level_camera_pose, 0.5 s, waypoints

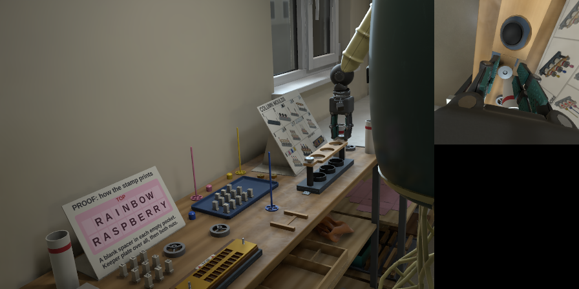R 454 432 1532, 0 100 2, -80 -2 60, 37. Camera 558, -2 27 96, 100 8 0
R614608633500600502420498560037

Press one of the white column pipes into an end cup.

R616599634499600502423498564037
